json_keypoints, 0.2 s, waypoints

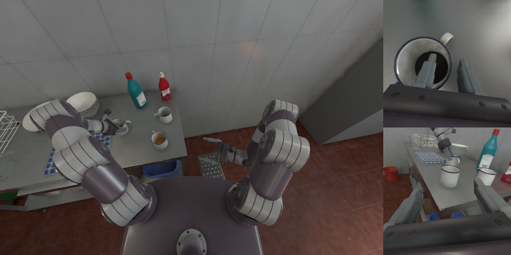R 311 -58 132, 27 96 -7, 92 -24 32, 94. L 488 438 70, 53 -29 -80, -60 -79 -11, 40. Head 0 56. Camera 11 3 776, 56 0 -83, 0 -100 0
{"right": {"points": [278.6, -173.5, 140.9, 259.1, -44.8, 114.3, 363.7, -72.0, 150.3]}, "left": {"points": [424.8, 473.1, 165.2, 470.1, 414.4, 66.2, 506.4, 461.8, 72.9]}, "head": [-0.001, 0.979]}

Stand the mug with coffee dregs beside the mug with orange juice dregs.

{"right": {"points": [278.5, -173.3, 140.8, 258.9, -44.6, 114.3, 363.6, -71.8, 150.3]}, "left": {"points": [425.0, 473.0, 165.4, 482.5, 430.2, 68.6, 494.6, 446.0, 70.9]}}
